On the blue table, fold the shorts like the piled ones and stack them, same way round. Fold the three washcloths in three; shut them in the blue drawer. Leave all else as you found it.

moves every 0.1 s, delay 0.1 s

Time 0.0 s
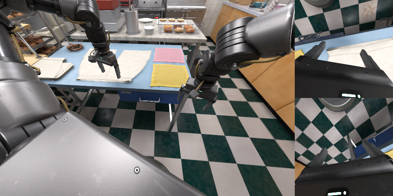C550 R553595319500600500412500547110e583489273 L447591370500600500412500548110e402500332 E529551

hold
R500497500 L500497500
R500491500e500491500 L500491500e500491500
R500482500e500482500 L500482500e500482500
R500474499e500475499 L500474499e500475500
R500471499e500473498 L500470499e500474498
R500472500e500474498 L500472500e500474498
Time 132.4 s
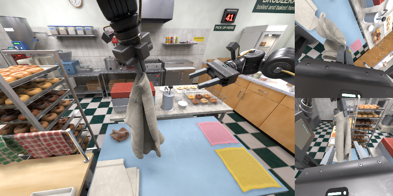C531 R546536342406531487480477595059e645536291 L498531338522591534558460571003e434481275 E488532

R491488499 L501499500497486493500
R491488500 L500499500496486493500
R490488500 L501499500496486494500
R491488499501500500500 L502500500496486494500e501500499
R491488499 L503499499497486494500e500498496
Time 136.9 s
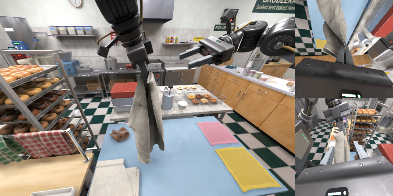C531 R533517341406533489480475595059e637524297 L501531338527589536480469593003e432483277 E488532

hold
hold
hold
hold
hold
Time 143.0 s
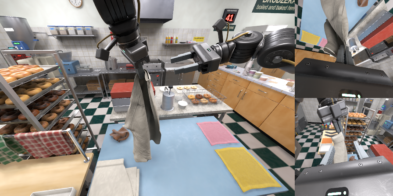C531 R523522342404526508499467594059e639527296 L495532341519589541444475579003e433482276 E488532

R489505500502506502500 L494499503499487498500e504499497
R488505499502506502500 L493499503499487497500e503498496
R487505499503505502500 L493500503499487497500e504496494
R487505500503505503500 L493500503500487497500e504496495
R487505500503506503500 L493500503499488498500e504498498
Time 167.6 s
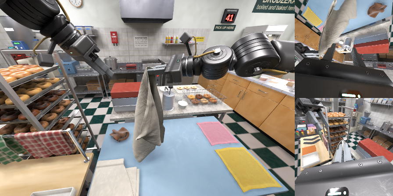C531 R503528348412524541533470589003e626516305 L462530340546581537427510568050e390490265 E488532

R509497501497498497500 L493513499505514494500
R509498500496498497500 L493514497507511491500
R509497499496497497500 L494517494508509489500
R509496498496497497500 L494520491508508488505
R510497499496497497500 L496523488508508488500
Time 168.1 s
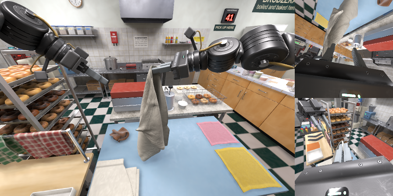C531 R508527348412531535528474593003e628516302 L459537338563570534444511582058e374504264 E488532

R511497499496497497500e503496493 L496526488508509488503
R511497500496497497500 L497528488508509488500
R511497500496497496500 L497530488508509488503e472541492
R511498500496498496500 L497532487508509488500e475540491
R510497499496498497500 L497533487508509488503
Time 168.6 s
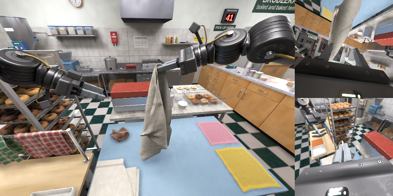C531 R513526348412538529522479595003e630514299 L458551333579552532458508590064e359524261 E488532

R509497499496497497500 L498533487508509488500
R508497499496497497500 L499532488508509488503
R507499500496497497500 L500532491508509488500
R506499500496497497500 L500532492508509488500
R504499500497498498500 L501530494506506488500
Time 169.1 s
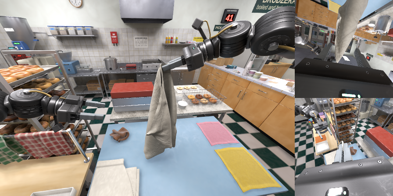C531 R517525348413545522517484597003e630513299 L457567328592531525473502596070e353544259 E488532

R503499500 L503529495504503488500
R503500499 L505529496503501487500e499532503
R503499499 L508529496503501487500
R503499499 L510530497502500487500
R503499500 L512530497502500487500
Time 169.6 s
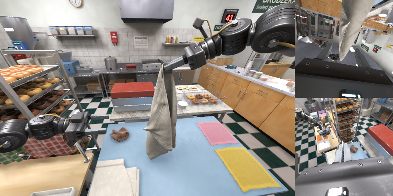C531 R519525348414547520516486598003e630513299 L459581326597509522478500598070e352560261 E488532

L513531498502500487500
R501499500 L514530498503501487500
R502499500 L514530498503501488500
L513528498503500488500e515536512
L509518499e511524508
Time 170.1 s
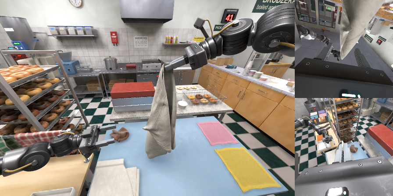C531 R520525348414547520516486598003e630514298 L466596325597488521479500598070e358579266 E488532

L505508499e506511504
L501500500500500499500e501502501
hold
hold
hold
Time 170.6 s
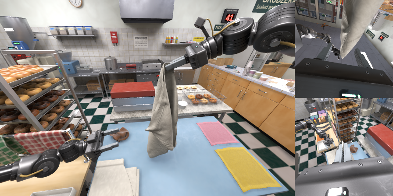C531 R520525348414547520516486598003e630513298 L467599325596482521479500598070e360582267 E488532

hold
hold
L501499500
hold
hold
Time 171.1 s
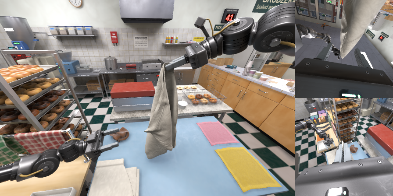C531 R520525348414546520516486598003e630513298 L468599325596482521479500598070e360582267 E488532

hold
hold
hold
R501499499 L504511499501500496500
R502499499 L508521498502500492500
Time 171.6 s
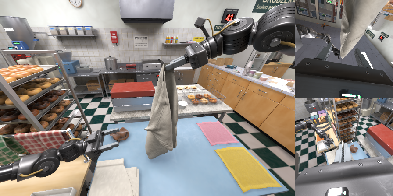C531 R520525348414547520516486598003e630513298 L468599325596482521479500598070e360583268 E488532

L508520498501501492500
hold
L501501500500500499500
hold
hold
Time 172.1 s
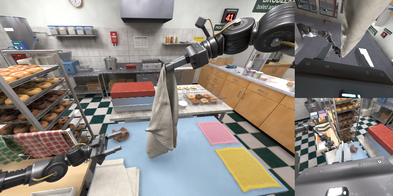C531 R520525348414546520516486598003e630514298 L470604324594474520480501598070e364590268 E488532

hold
hold
hold
hold
hold
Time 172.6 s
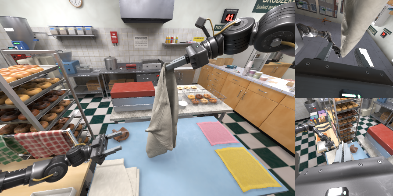C531 R520525348414547520516486598003e630514298 L470605324594474520479501598070e364590268 E488532

hold
hold
hold
hold
hold
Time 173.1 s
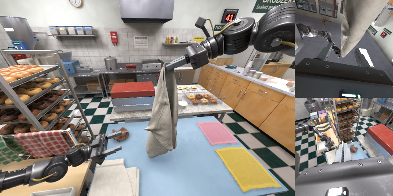C531 R520525348414547520516486598003e631514298 L470604324594474520479501598070e364590269 E488532

hold
hold
hold
hold
hold
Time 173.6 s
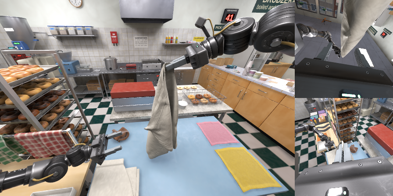C531 R520525348414547520516486598003e630514298 L470604324594474520479501598070e364590269 E488532

hold
hold
hold
hold
hold
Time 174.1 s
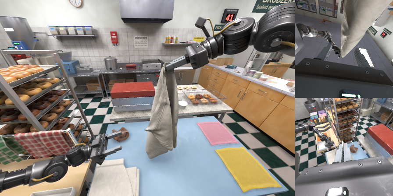C531 R520525348414547520516486598003e630514298 L470604324594474520479501598070e364590269 E488532

hold
hold
hold
hold
hold
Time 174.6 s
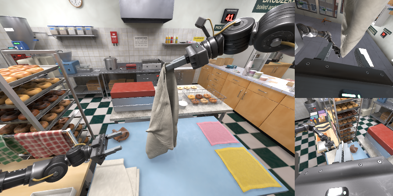C531 R520525348414547520516486598003e630514298 L470604324594474520479501598070e364590269 E488532

hold
hold
hold
hold
hold
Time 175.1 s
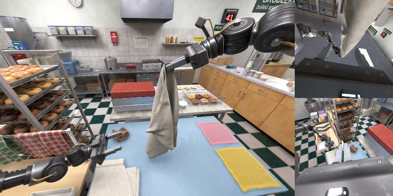C531 R520525348414547520516486598003e631514298 L470604324594474520479501598070e364590269 E488532

hold
hold
hold
hold
hold
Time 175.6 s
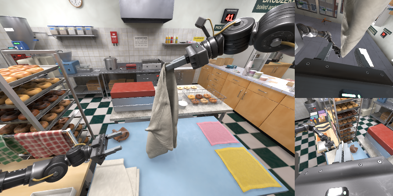C531 R520525348414547520516486598003e630514298 L470604324594474520479501598070e364590269 E488532

hold
hold
hold
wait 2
L504500503501500495497
L509501506502501490495
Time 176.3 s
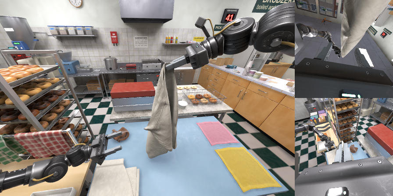C531 R520525348414547520516486598003e630514298 L470604324594474520479501598070e364591269 E488532

L513502508503501486500
L513501509503501486500
L513501509503501485500
L513500509502501486496
L513501508502501486500
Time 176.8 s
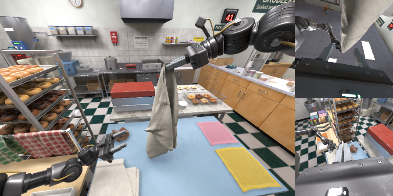C531 R520525348414547520516486598003e630514298 L476605329587453516482500598061e378608272 E488532

L513500508502501486497
L513501508503501485500
L514500507503501486500
L515501506502501486500
L516500504502501487497
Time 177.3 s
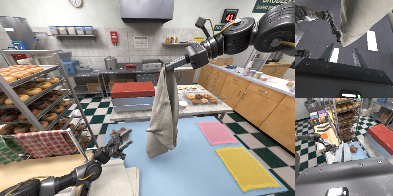C531 R520525348414547520516486598003e630514298 L482605333574433512484500599058e397624273 E488532

L517499503501500491500
L518497502
L519495502
L520494502e514496511
L520492502500500500500
